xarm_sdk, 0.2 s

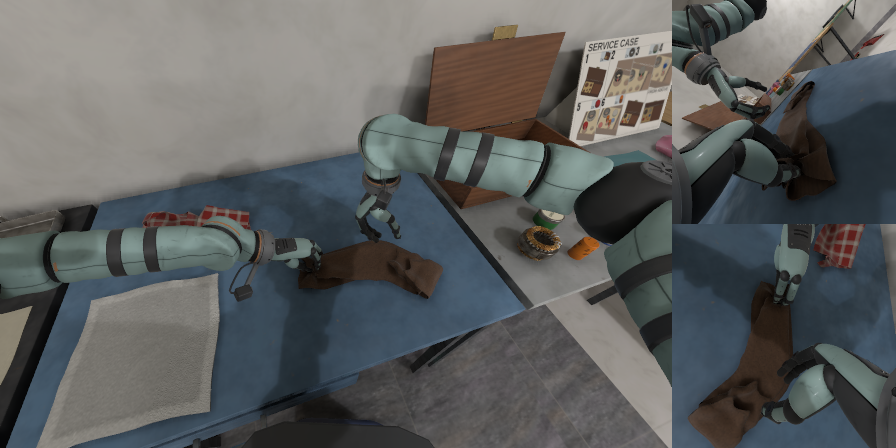R 507 -84 868, -27 -56 -78, 35 70 -63, 37, tips 12 15 105, 18 64 105, 3 64 105. L 471 68 801, 11 -29 -95, -35 88 -31, 1, tips 13 -31 105, 18 -45 105, 3 -44 106. Base. Head 2 38. Camera 192 4 1284, 63 3 -77, 3 -100 -1
right.set_servo_cartesian([506.9, -83.7, 867.8, -141.2, 0.2, 153.6])
right.set_gripper_position(390)
right.move_thumb(12.2, 14.6, 104.7)
right.move_index(18.1, 64.1, 105.4)
right.move_middle(3.3, 64.3, 105.4)
left.set_servo_cartesian([470.6, 68.0, 800.7, -162.0, -0.1, -158.5])
left.set_gripper_position(13)
left.move_thumb(13.3, -30.6, 105.0)
left.move_index(18.4, -45.4, 105.4)
left.move_middle(3.3, -43.6, 105.9)
base.move(0.0, 0.0, 0.0)
head.move(2.0, 38.0)

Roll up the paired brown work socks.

right.set_servo_cartesian([501.5, -99.8, 875.5, -150.0, 0.2, 153.1])
right.set_gripper_position(451)
right.move_thumb(12.3, 11.9, 104.7)
right.move_index(18.1, 67.1, 105.4)
right.move_middle(3.3, 67.3, 105.4)
left.set_servo_cartesian([470.6, 68.1, 800.6, -162.1, -0.1, -158.5])
left.set_gripper_position(0)
left.move_thumb(14.7, -52.4, 96.3)
left.move_index(16.9, -32.5, 99.5)
left.move_middle(3.5, -35.6, 101.9)
base.move(0.2, -0.1, 0.0)
head.move(2.0, 37.9)
